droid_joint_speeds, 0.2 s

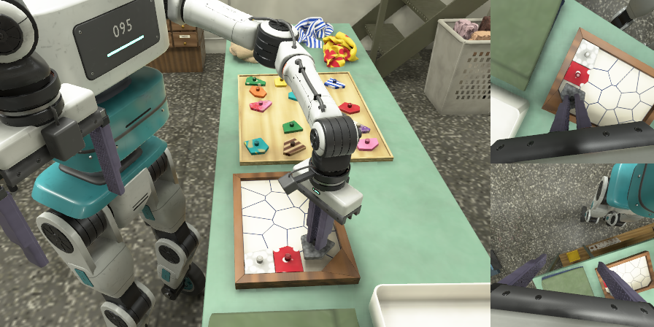R joints 114 75 -84 130 -65 108 -120, 300 -300 310, 0 0 -100, 0 100 0, 128. L joints 79 0 -88 51 80 -85 116, 552 1 71, -1 1 -100, -90 43 1, 13. Torso joints 401. Base. Camera 662 -503 687, -36 68 -64, 89 46 -2

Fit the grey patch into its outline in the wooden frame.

[0.00, 0.00, 0.00, 0.00, 0.00, 0.00, -0.01, 0.00, -0.11, -0.21, -0.03, -0.36, -0.03, 0.11, -0.02, 1.00, 0.001, 0.000, 0.000, 0.00]
